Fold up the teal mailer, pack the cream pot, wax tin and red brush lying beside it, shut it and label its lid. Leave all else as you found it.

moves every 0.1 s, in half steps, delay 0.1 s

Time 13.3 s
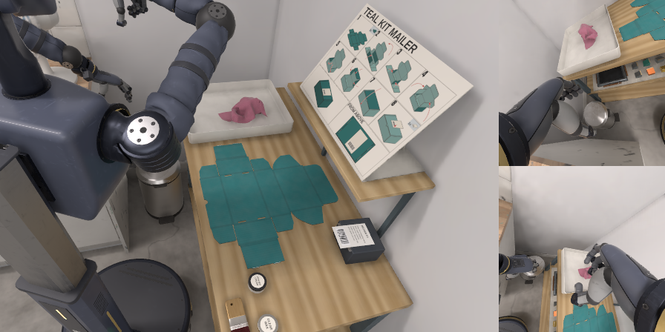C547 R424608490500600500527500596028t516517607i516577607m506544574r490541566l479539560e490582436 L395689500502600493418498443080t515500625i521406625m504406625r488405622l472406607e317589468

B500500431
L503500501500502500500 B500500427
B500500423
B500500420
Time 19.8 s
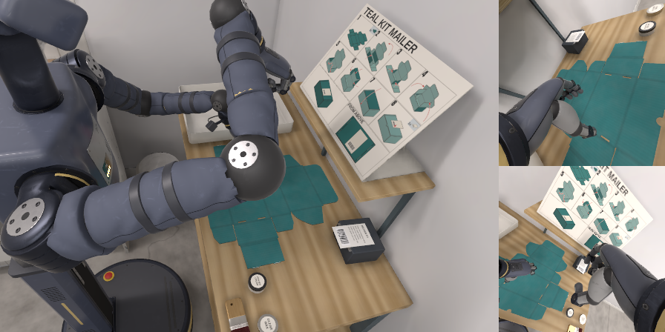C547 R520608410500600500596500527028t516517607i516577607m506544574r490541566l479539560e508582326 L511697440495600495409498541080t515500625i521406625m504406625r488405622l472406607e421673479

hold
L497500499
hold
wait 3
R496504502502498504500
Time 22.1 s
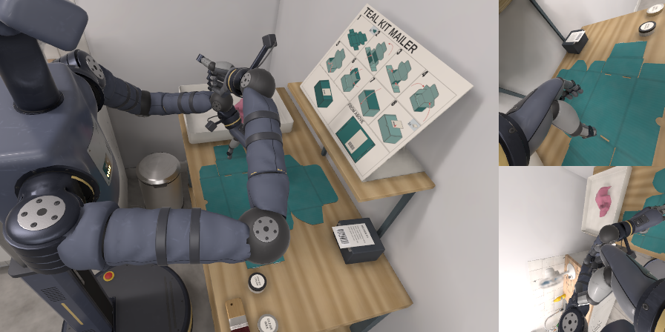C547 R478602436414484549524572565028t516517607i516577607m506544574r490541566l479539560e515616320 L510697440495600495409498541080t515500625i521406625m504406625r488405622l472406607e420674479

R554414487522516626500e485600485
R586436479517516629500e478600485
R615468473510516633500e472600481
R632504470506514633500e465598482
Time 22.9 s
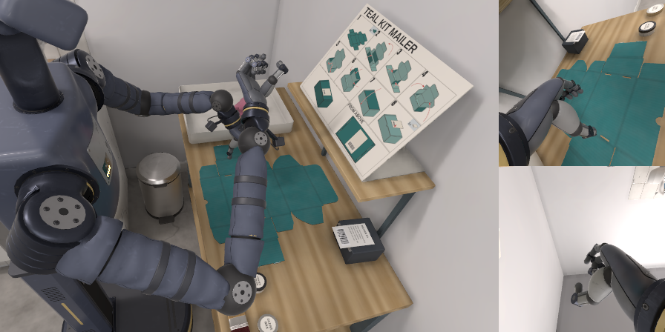C547 R528600426562441552438505579028t516517607i516577607m506544574r490541566l479539560e502659310 L510697440495600495409498541080t515500625i521406625m504406625r488405622l472406607e420673479

R554662469488500622500e439580480
R521670471485496617500e439570479
R496672468482494614500e441558475
R486670457478498612500
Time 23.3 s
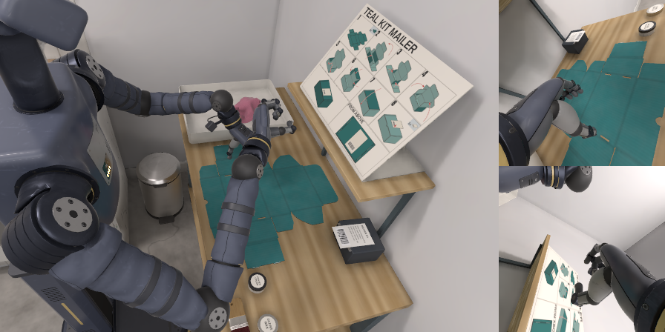C547 R536638419581515556452463580028t516517607i516577607m506544574r490541566l479539560e490673305 L510697440495600495409498541080t515500625i521406625m504406625r488405622l472406607e420673479

R491658446475506602500
R501634438474514587500e488502461
R506612435476520574500e500490462
R506594435479524566500e500488466
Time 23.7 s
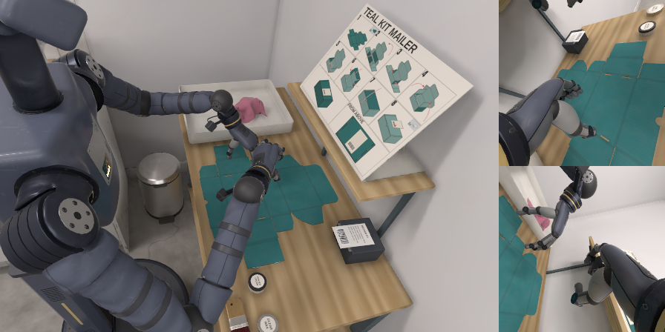C547 R534671406555572542487458590028t516517607i516577607m506544574r490541566l479539560e486675296 L510697440495600495409498541080t515500625i521406625m504406625r488405622l472406607e420674479

R503578437479524559500e500488470
R498564442481524549500e500488475
R496552446483522541500e501490477
R495542453487520534500e501492481
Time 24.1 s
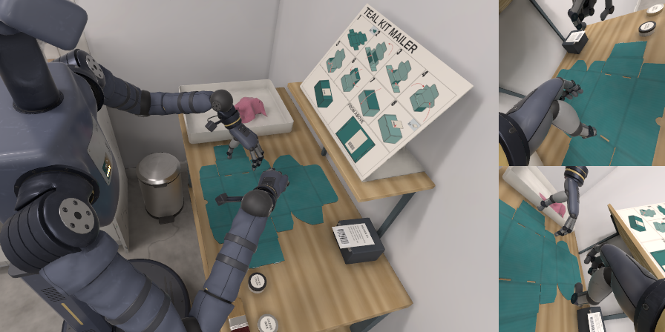C547 R533685394532592525515470594028t516517607i516577607m506544574r490541566l479539560e485673291 L510697440495600495409498541080t515500625i521406625m504406625r488405622l472406607e420673479

R495532462488518529500e501492486
R497522472491514521500 L500498500
R497514481493508513500
R499508489497504506500
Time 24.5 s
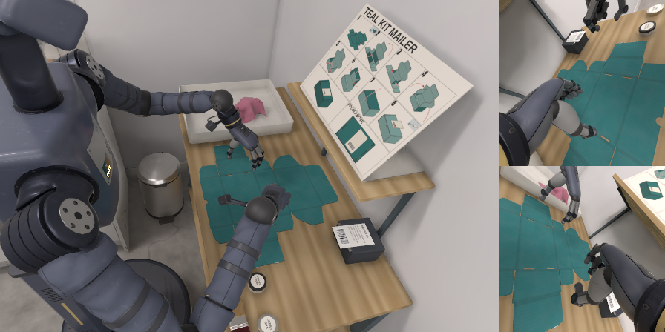C547 R531692386515598514531482593028t516517607i516577607m506544574r490541566l479539560e485672288 L510697440495600495409498541080t515500625i521406625m504406625r488405622l472406607e420673479

hold
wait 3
R498498501
R496498502
hold
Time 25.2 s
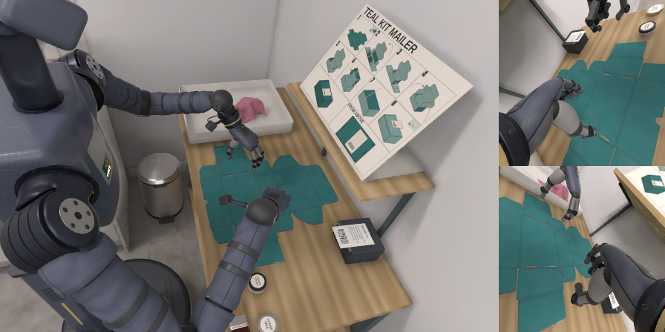C547 R531692385514598513532483593028t516517607i516577607m506544574r490541566l479539560e485672287 L510697440495600495409498541080t515500625i521406625m504406625r488405622l472406607e420673479

hold
R521532514497486499500 L500522500
R540566528494470497500 L500544500
R551580536493466495500 L500556500
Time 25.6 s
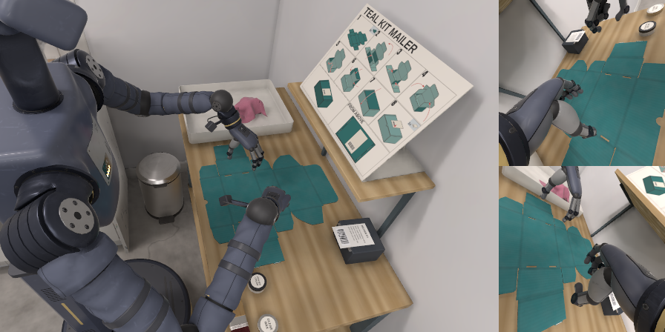C547 R533695386514598513528483594028t516517607i516577607m506544574r490541566l479539560e486672289 L510699440496600495409498541080t515500625i521406625m504406625r488405622l472406607e420674479

R551578536494466492500 L501556502
R550578534494466492500 L500554500
R547572532494468492500 L497548499
R528544519497480495500 L497530499
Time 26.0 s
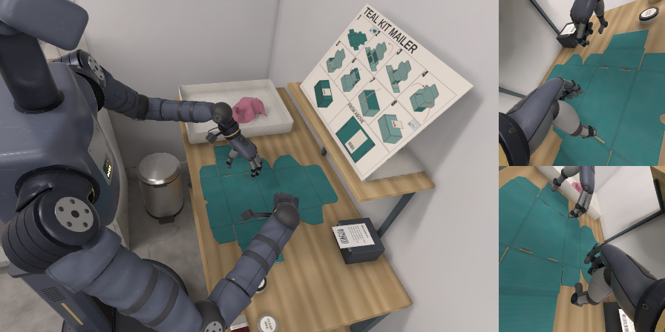C547 R543712394515598511503488599028t516517607i516577607m506544574r490541566l479539560e492670301 L510711440495600494409498541080t515500625i521406625m504406625r488405622l472406607e417677477

R508514507
L499500498
hold
hold
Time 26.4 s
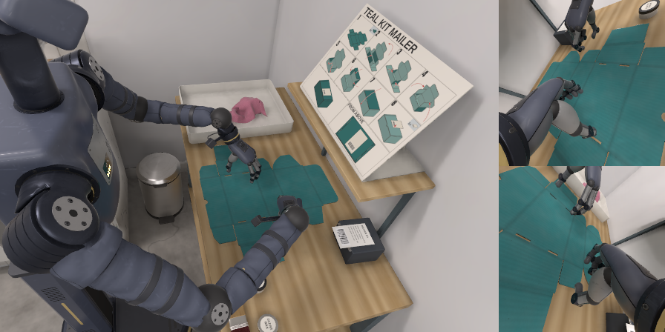C547 R547718397516598511493489599028t516517607i516577607m506544574r490541566l479539560e494670307 L510715440495600495409498541080t515500625i521406625m504406625r488405622l472406607e416677476

hold
R503502501
hold
hold
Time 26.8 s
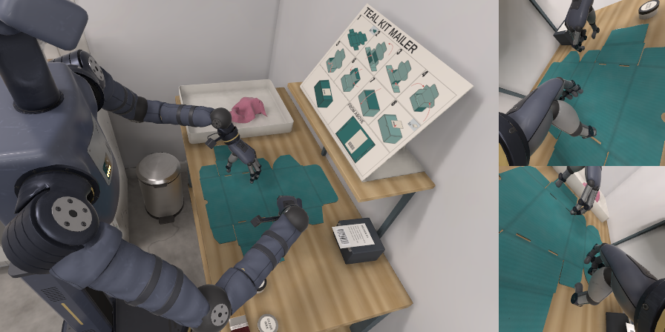C547 R547718397516598511494489599028t516517607i516577607m506544574r490541566l479539560e494670307 L510715440495600495409498541080t515500625i521406625m504406625r488405622l472406607e416678476

hold
R502512499 L504540500500502500500
R504524498 L506576499
R502528499 L502568499
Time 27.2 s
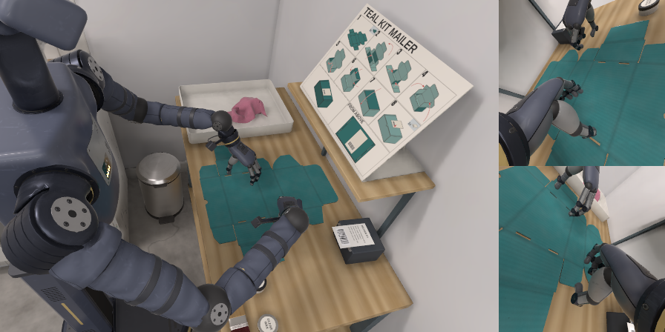C547 R548721397516598511494489599028t516517607i516577607m506544574r490541566l479539560e493670308 L511723440495600495409498541080t515500625i521406625m504406625r488405622l472406607e415679474

R500526500499498498500 L500540500
R500526500 L498536501
R500526500500500500500 L496550502
R503518501 L495552503m499495502
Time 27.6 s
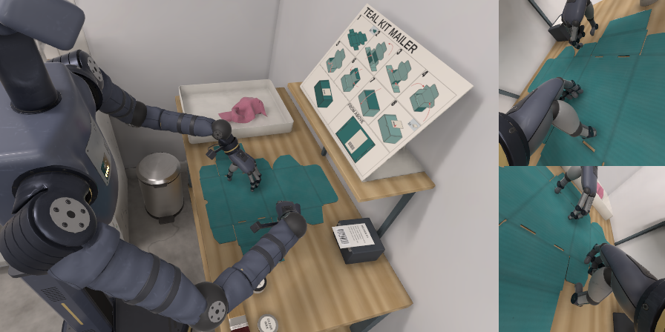C547 R547725396517598512493489599028t516517607i516577607m506544574r490541566l479539560e492671309 L512726439498600494409501541080t515503624i521406625m505410623r488405622l472406607e416680472

L491552505499500507500m499493503
R507506505 Lt500496500m499491503
Lm499490504
Lt501495501m499489504
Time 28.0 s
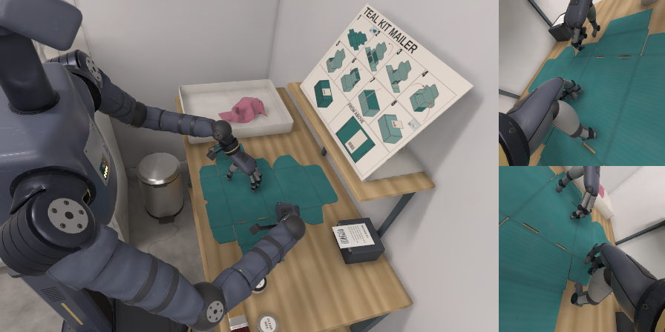C547 R547726396517598512493489599028t516517607i516577607m506544574r490541566l479539560e492672310 L512726439499600495409501541080t515504624i521406625m504411623r488405622l472406607e416680472

Lt501495501m499488504
R510506506 Lt501494501m499487504
R513508507 Lm498486503
R511506508 Lt501493501m498484503
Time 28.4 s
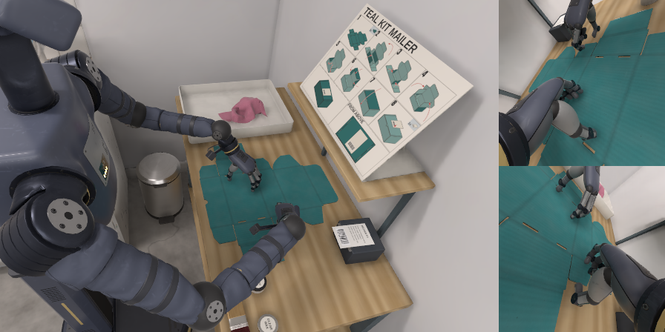C547 R547727396517598512493489599028t516517607i516577607m506544574r490541566l479539560e492672310 L512726439499600495409502541080t515503624i521406625m504411624r488405622l472406607e415680472

Lm498484503
Lt501493502m498483503
R508506502 L493552504
Lt501493501m498483502
R509516504 L495552503t502493501m498482502
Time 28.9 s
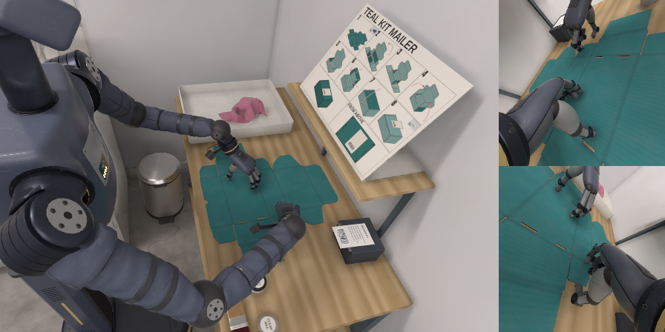C547 R547726396517598512493489599028t516517607i516577607m506544574r490541566l479539560e492672311 L512726439500600495409502541079t514502625i521406625m504410625r488405622l472406607e415680472

R508528507 L495548503
R506530511 L496546505m498481502
R504520512 Lt502493501m498481501
R503512514
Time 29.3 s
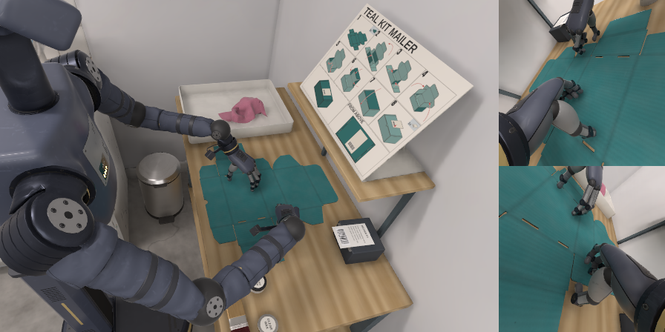C547 R547730397517598512493489599028t516517607i516577607m506544574r490541566l479539560e491673313 L512726439500600494409502541079t515501625i521406625m504409625r488405622l472406607e415680472

R502508517 Lt502493500m498480500
R502504517
R504498516 L497546504m499480500
R504492516501500502500 Lt503493501
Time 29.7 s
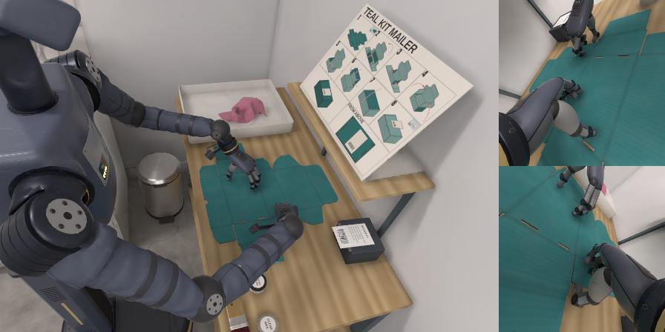C547 R547730399517598511493490599030t515515607i516577607m506544574r490541566l479539560e491672314 L511726439499600495409502541079t514501624i521406625m504408625r488405622l472406607e415680472

R503486514504500503500 Lm499479500
R504480516505500502500
R503478519505500502500t501504498
R501474522505500502500 Lt503494501
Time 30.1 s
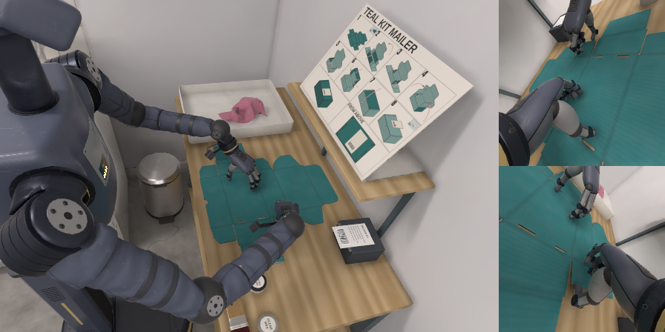C547 R547726399517598513493488599031t516514608i516577607m506544574r490541566l479539560e492672312 L511726439499600495409502541078t514500624i521406625m504408625r488405622l472406607e415680473

R499472528508502502500
R498472535510502502500t501505498
R498476542510500502500 Lm498479500
R495484546510496506500t501504498
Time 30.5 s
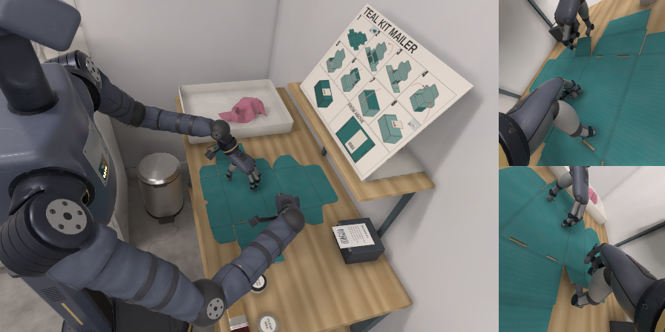C547 R546718403517597519494482598029t516516607i516577607m506544574r490541566l479539560e492672312 L511726439499600495409501541078t514500624i521406625m504408625r488405622l472406607e415680473

R496496543509492509500 Lt504495501
R496506539511492508500 Lm499480500
R498514538513496507500t501498500 Lt504496501
R497522540516500505500t501497501 L498546501
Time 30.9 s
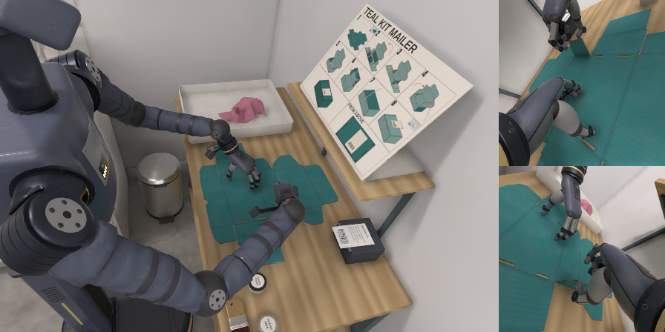C547 R543715411512596527490474596024t516521605i516577607m506544574r490541566l479539560e492672318 L511726440499600495409501541079t515499625i521406625m504405625r488405622l472406607e415680472

R494532548520502503500t501495501
R493542554517500502500t500494502 Lt503497501
R494542556t500496501 Lm498483500
R496544543500500500500
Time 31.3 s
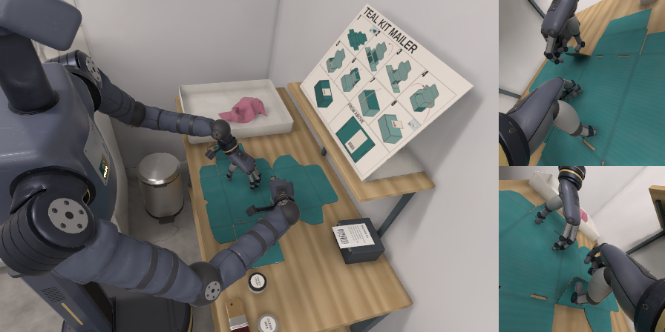C547 R540720422510592538490463592029t517517607i516577607m506544574r490541566l479539560e488675326 L512726439499600495409501541080t515500625i521406625m504405625r488405622l472406607e415680472

R500542530494502501500
R505532518493500499500 Lt501498500i500501500m500493501
R505518509t499500500 Lt500494500i500503500m500501501
R505512504 Lt500488501i500506501m500505501
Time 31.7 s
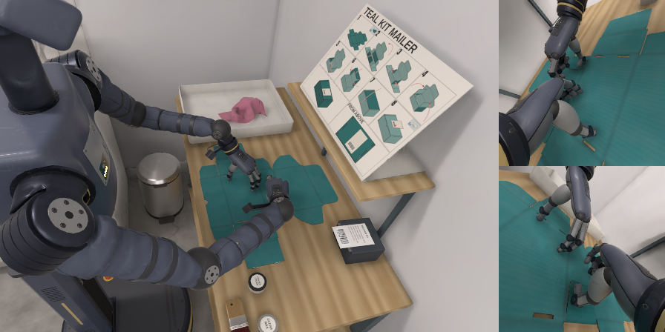C547 R539726427510593535490466593030t517515607i516577607m506544574r490541566l479539560e488674331 L512726439499600495409501541081t515501625i521406625m504404624r488405622l472406607e415680472

Lt500485501i500506501m500505501
R506510503 Lt500488501i500502500m501503502
R506488490498502501500 Lt500491501i500501500
R503454471494502501500t500501499 Lt500493501i501500500m501502502
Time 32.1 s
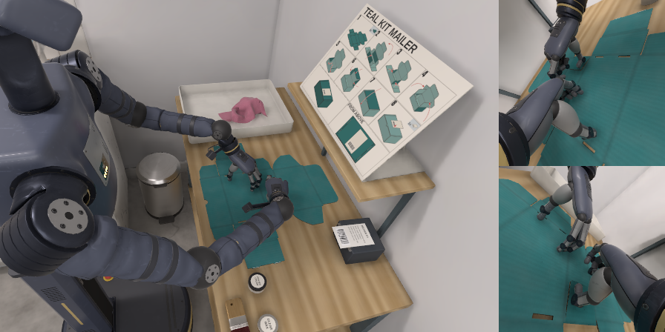C547 R539726426511593534490467594030t516515607i516577607m506544574r490541566l479539560e488674330 L512726439499600494409501541081t515503624i521409626m504405624r488405622l472406607e415680472

R493438449490502498500e516496416 L490544503t500494501i500499500
R479448432490502498500 Lt500494501m500501502
R467470422488500499500 Lt500495501i500498500
R460486422488500499500
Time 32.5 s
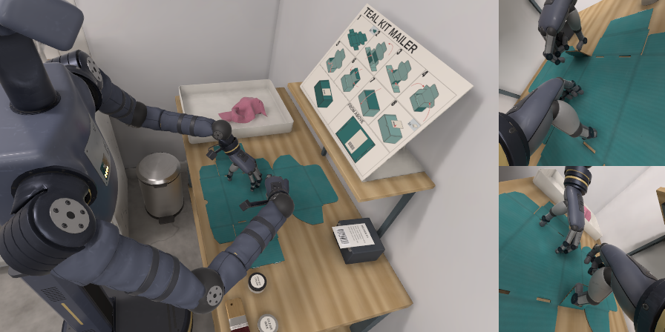C547 R535714414513595528492473596028t516517607i516577607m506544574r490541566l479539560e490674311 L512726439499600494409501541081t515503624i521409626m504406624r488405622l472406607e415680472

R452508428488502499500t500499500 Lt500496501
R443530435488502499500
R437546445488500499500
R437552450488500499500 Lt500495501
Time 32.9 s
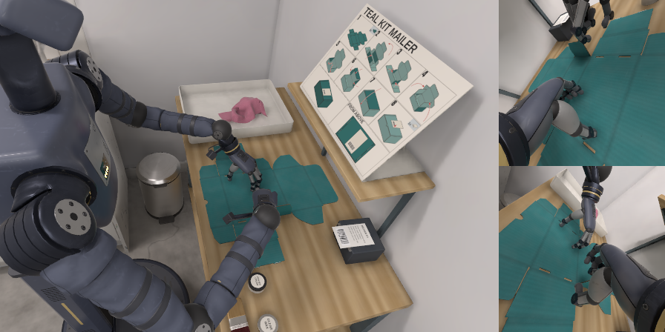C547 R525715399515597521492480598029t516517607i516577607m506544574r490541566l479539560e485676298 L512726439498600494409501541081t515503624i521409626m504406624r488405622l472406607e415680472

R436552453488502499500 Lt500493501i500499500
R434552454488502499500 Lt500492501
R452546466 Lt500491501i499500500m500502502
R482538487496500502500
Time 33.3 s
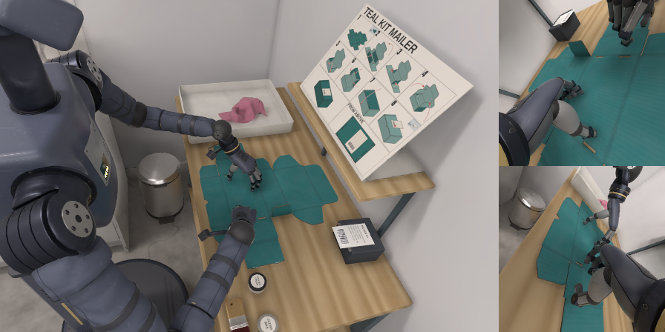C547 R509726386517598512493489599029t516516607i516577607m506544574r490541566l479539560e473679284 L512726439498600494409501541081t515503624i521409626m504405624r488405622l472406607e415680472

R500528504 Lt500491501i500501500
R505516513 Lt500490501
R502508517
R501506518 Lt500491501
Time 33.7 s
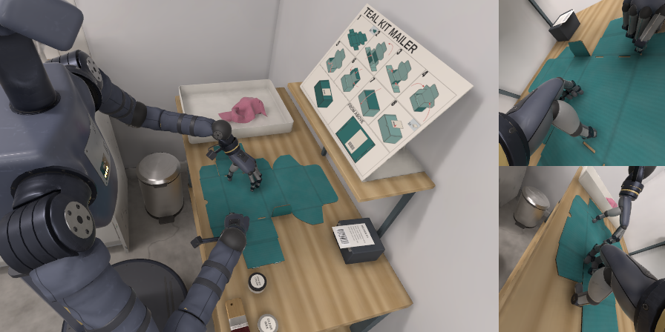C547 R507730387517598511493490599029t516516607i516577607m506544574r490541566l479539560e473680286 L512726439498600495409501541081t515503624i521409626m504405624r488405622l472406607e415680472

R501502515
R503496514 Lt500492501
R502490512t501502499 Lt500493501i500499500
R502484512504500500500 Lm500501502
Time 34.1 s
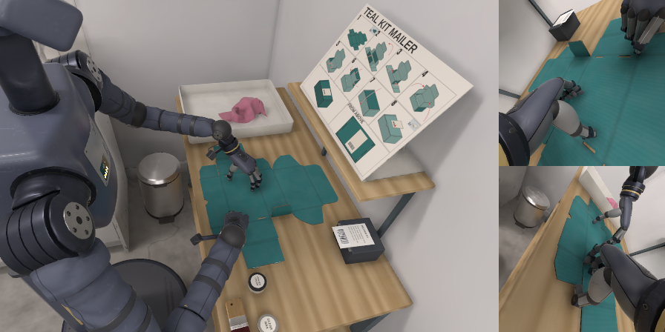C547 R507730388516598511493490599031t516514608i516577607m506544574r490541566l479539560e473680287 L512726439499600495409501541081t515503624i521409626m504406624r488405622l472406607e415680472

R501480515 Lt500494501
R501476518505500502500t501504498
R501470522508500502500
R498468526510500502500t501505498
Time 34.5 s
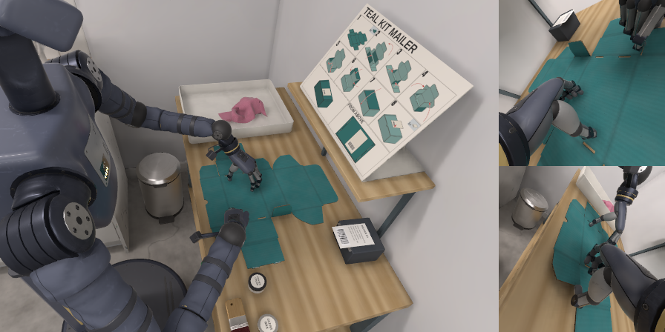C547 R507725388517598514493487599032t516514608i516577607m506544574r490541566l479539560e474680286 L512726439499600495409501541081t515503624i521409626m503406624r488405622l472406607e415680472

R496468534510500502500
R493472542510502502500t500505497
R492480545510498506500t500505498
R493494542509492509500 Lt501493501
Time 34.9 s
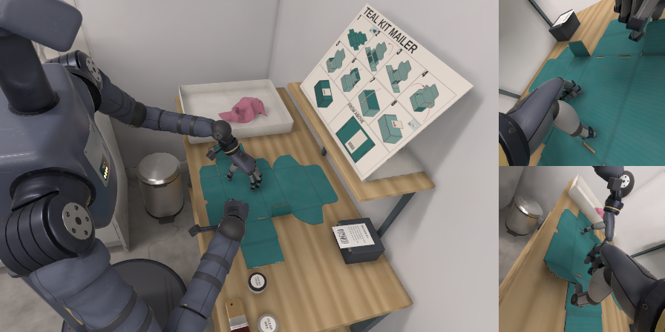C547 R505717394516596521493480598027t516518606i516577607m506544574r490541566l479539560e475680288 L512726439499600495409501541081t514503624i521409626m503406624r488405622l472406607e415680472

R495504541511492508500t501500500
R496512539512496505500t501498501 Lt500492501i500501500m501502502
R494520544516500505500t501497501
R492530552520500503500t500495502
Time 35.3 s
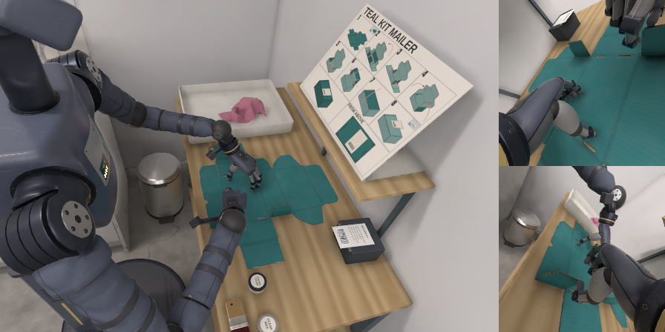C547 R503715402511595529490472595023t516523605i516577607m506544574r490541566l479539560e475682292 L512726439499600495409501541081t515502624i521409626m504405624r488405622l472406607e415680472

R491538555517500502500t500494501
R491538555t500496501 L490544503i500499500
R492542545 Lt500493501
R498540530496502500500
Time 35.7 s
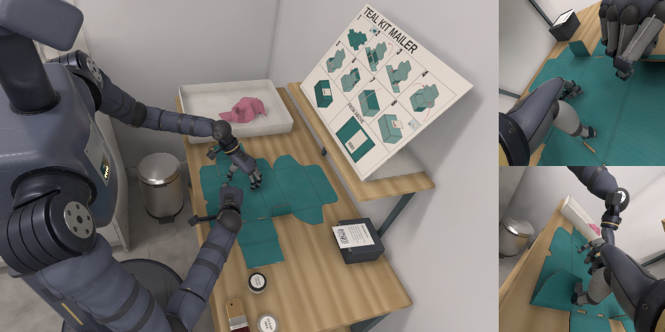C547 R499722413510592538490463593029t516516607i516577607m506544574r490541566l479539560e472686300 L512726439499600495409501541081t515503624i521409626m504405624r488405622l472406607e415680472

R501530515493502499500
R502516508
hold
L490544503
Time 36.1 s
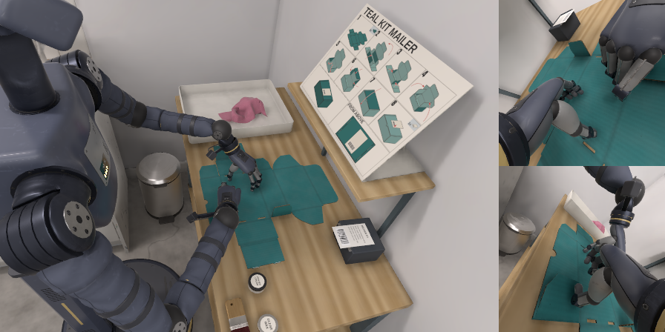C547 R499726415511593534491466594030t516516607i516577607m506544574r490541566l479539560e471686303 L512726439499600495409501541081t515503624i521409626m504405624r488405622l472406607e415680472

Ri500499500
R499496498496498500500t501505499i501495500
R491476484487498500500
R491466466477500499500i501495500
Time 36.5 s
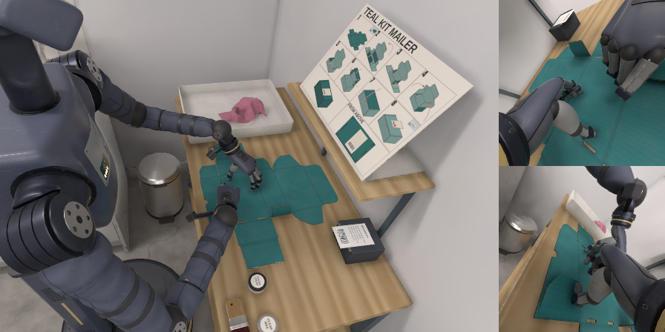C547 R497724413511595530490471595024t516519606i517573607m506544574r490541566l479539560e472686302 L512726439499600495409501541081t515503624i521409626m504405624r488405622l472406607e415680472

R490470448470502498500t500504500i500495500
R491486446470502495500i500495500
R493500454477500492500i500495500
R496510459481500490500t501502500i501495500
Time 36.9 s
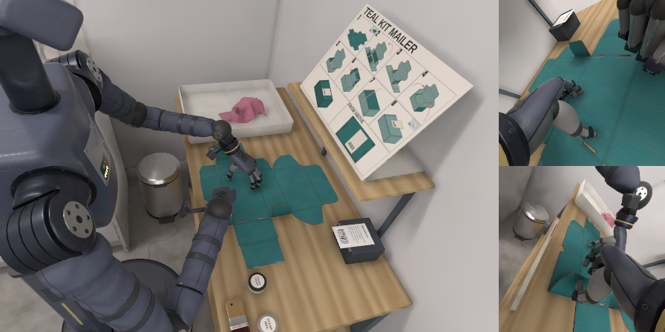C547 R495719403515598513490489599018t516523606i517568607m506544574r490541566l479539560e473684298 L512726439499600495409501541081t515503624i521409626m504405624r488405622l472406607e415680472

R497512461482500492500t501503500i501495500
R499510469486500491500t501504500i501495500
R501506481494500492500t500504500i500495500
R502504492497500495500t500504500i500495500
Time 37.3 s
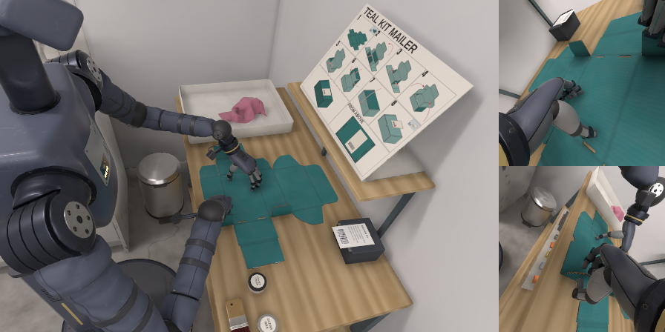C547 R494721394523597503490500599011t517527606i518561608m506544574r490541566l479539560e472683292 L512726439499600495409501541081t515503624i521409626m504405624r488405622l472406607e415680472

Rt500504500i500495500
R505504502t500504500i500495500
R506504503500500500500t501504500i501495500
Rt501504500i501495500
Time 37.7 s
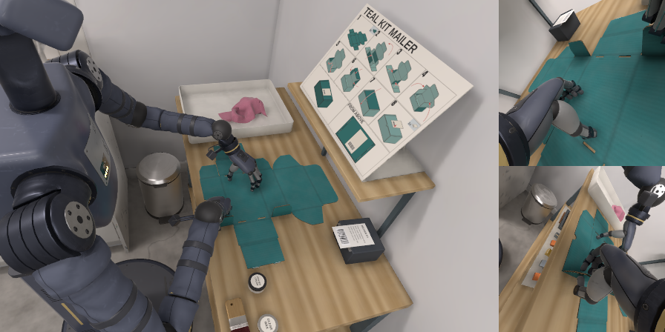C547 R494721393524597502490500599003t517532607i519556608m506544574r490541566l479539560e472683292 L512726439499600495409501541081t515503624i521409626m504406624r488405622l472406607e415680472

Rt500504500i500495500
Rt500500499i500500499
Rt500502498i500498498m500500499r500500499l500500499
Rt501506496i501495496m500500497r500500497l500500497
Rt501510495i502492495l501500497
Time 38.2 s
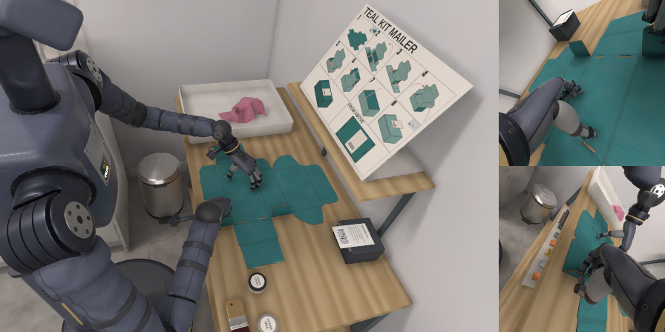C547 R494721393524597502490500599000t518534606i519552607m506544574r490541566l478539559e472683292 L512726439499600495409501541081t515503624i521409626m504406624r488405622l472406607e415680472

Rm500500497r500500497l501501497
Rt501511495i502492496m500500497r500500497l501501498
R506500503m500500497r500500497l500500498
R509496504499500503500m500500497r500500497l500500498
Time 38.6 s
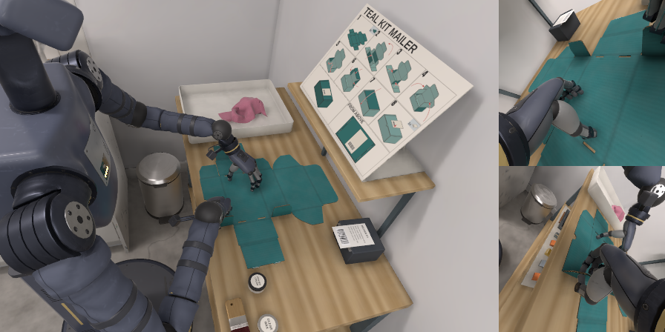C547 R494721393524597503490500599000t518535606i519551606m506545570r490541561l479540555e472683292 L512726439499600495409501541081t515503624i521409626m504405624r488405622l472406607e415680472

R516492505498500505500i502491495m500500497r500500497l500500498
R523490506498500508500m500500497l500501498
R532486508498502510500m500500497r500501498l500501498
R540484510499502512500
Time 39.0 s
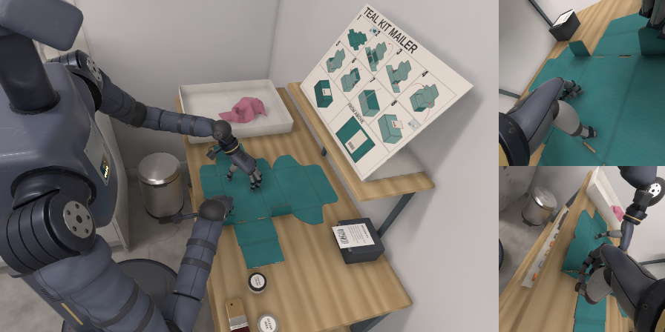C547 R496719394520598502489500599000t517536606i519551607m506545566r490540558l479541553e475682294 L512726439499600495409501541081t515503624i521409626m504405624r488405622l472406607e415680472

R548488513499500514500m500500497r499501498l500501499
R556494515497500515500
R560500515497502515500 Lt500493501
R562508514498502517500r500502499 Li500501500
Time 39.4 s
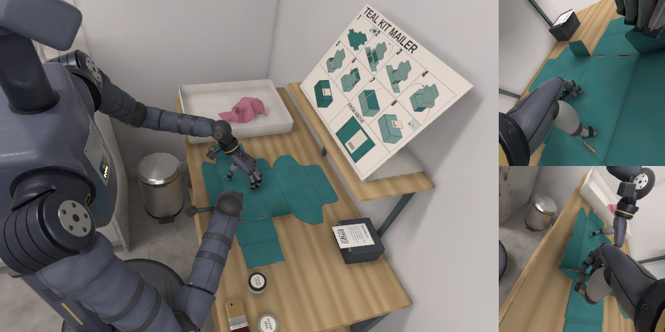C547 R503715396510599501489500599000t517536606i519550607m506545563r490542556l478542551e482679299 L512726439499600495409501541081t515502624i521408626m504405624r488405622l472406607e416680472

R559516513496500518500 Lt500492501
R555522514497500515500
R550524512497502515500
R540524510498502513500 Lt500493501
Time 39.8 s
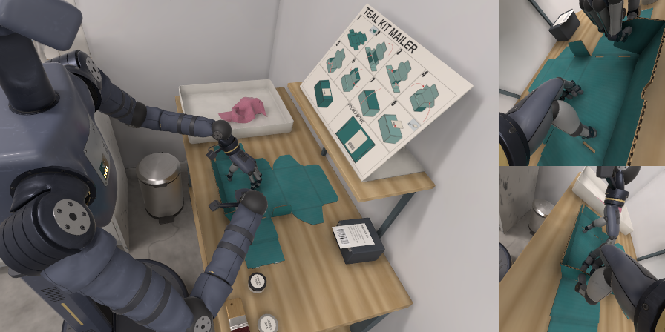C547 R513717399498600500490500599000t517536605i519550607m506545563r490543556l478542551e487676306 L512726439499600495409501541081t515503624i521408626m504405624r488405622l472406607e415680472

R529520507498500508500 Li500499500
R516514505
Lt500494501
hold
